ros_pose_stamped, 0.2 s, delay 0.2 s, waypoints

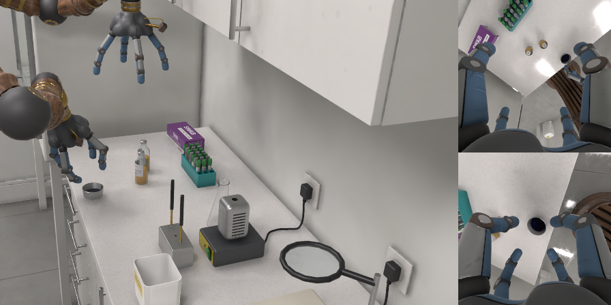R 509 -156 123, 33 6 -94, -78 59 -23, 92, tips 0 -56 179, 56 0 179, 0 56 179, -57 0 178. L 692 -22 380, 0 0 -100, 0 -100 0, 195, tips 0 110 179, 110 0 179, 0 -110 179, -110 0 179. Camera 279 -1676 904, 38 82 -43, 92 -40 6
right_pose: {position: {x: 0.5092, y: -0.1561, z: 0.1228}, orientation: {x: -0.452, y: 0.876, z: -0.047, w: 0.162}}
right_gripper: {position: 0.0925}
right_thumb: {thumb_x: 0.0000, thumb_y: -0.0563, thumb_z: 0.1787}
right_index: {index_x: 0.0561, index_y: 0.0000, index_z: 0.1786}
right_middle: {middle_x: 0.0000, middle_y: 0.0558, middle_z: 0.1786}
right_ring: {ring_x: -0.0566, ring_y: 0.0000, ring_z: 0.1784}
left_pose: {position: {x: 0.6920, y: -0.0217, z: 0.3799}, orientation: {x: -1.000, y: 0.000, z: 0.001, w: 0.001}}
left_gripper: {position: 0.1954}
left_thumb: {thumb_x: 0.0000, thumb_y: 0.1098, thumb_z: 0.1788}
left_index: {index_x: 0.1099, index_y: 0.0000, index_z: 0.1788}
left_middle: {middle_x: 0.0000, middle_y: -0.1099, middle_z: 0.1788}
left_ring: {ring_x: -0.1099, ring_y: 0.0000, ring_z: 0.1788}

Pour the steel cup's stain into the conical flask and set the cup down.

right_pose: {position: {x: 0.5069, y: -0.1464, z: 0.1008}, orientation: {x: -0.476, y: 0.864, z: -0.047, w: 0.160}}
right_gripper: {position: 0.0926}
right_thumb: {thumb_x: 0.0000, thumb_y: -0.0561, thumb_z: 0.1790}
right_index: {index_x: 0.0560, index_y: 0.0000, index_z: 0.1792}
right_middle: {middle_x: 0.0000, middle_y: 0.0562, middle_z: 0.1783}
right_ring: {ring_x: -0.0560, ring_y: 0.0000, ring_z: 0.1783}
left_pose: {position: {x: 0.6916, y: -0.0221, z: 0.3799}, orientation: {x: -1.000, y: 0.000, z: 0.000, w: 0.001}}
